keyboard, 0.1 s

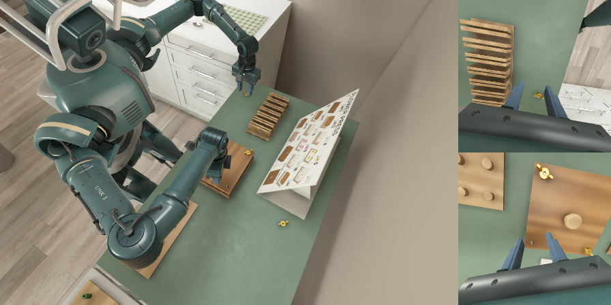R -46 720 354, 0 100 1, 14 -1 99, 44. L 62 721 756, 0 100 0, -82 0 57, 41. Base. Camera 1680, -1 85 52, 100 1 0

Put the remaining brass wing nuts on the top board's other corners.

R> d16 s16 e8 x2 L> d5 f4 w22 q11 x1
